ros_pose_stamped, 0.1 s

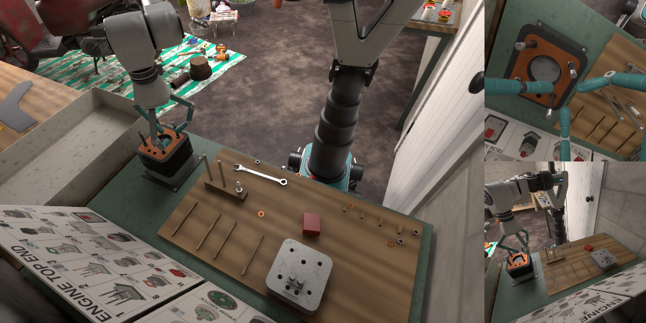R 445 -445 140, 0 0 -100, 21 98 0, 36, tips 0 -25 167, 21 12 168, -21 12 167. Base. Camera 846 -64 662, -57 -25 -78, -32 94 -7
pose: {position: {x: 0.4449, y: -0.4447, z: 0.1397}, orientation: {x: -0.103, y: -0.995, z: 0.000, w: 0.001}}
gripper: {position: 0.0360}
thumb: {thumb_x: 0.0000, thumb_y: -0.0245, thumb_z: 0.1674}
index: {index_x: 0.0207, index_y: 0.0122, index_z: 0.1675}
middle: {middle_x: -0.0214, middle_y: 0.0120, middle_z: 0.1672}
base: {forward: 0.0000, left: 0.0000, turn_left: 0.000}

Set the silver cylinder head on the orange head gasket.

pose: {position: {x: 0.4526, y: -0.4288, z: 0.1872}, orientation: {x: -0.086, y: -0.996, z: 0.000, w: 0.001}}
gripper: {position: 0.0395}
thumb: {thumb_x: 0.0000, thumb_y: -0.0275, thumb_z: 0.1674}
index: {index_x: 0.0237, index_y: 0.0132, index_z: 0.1675}
middle: {middle_x: -0.0235, middle_y: 0.0141, middle_z: 0.1672}
base: {forward: 0.0001, left: -0.0001, turn_left: 0.000}
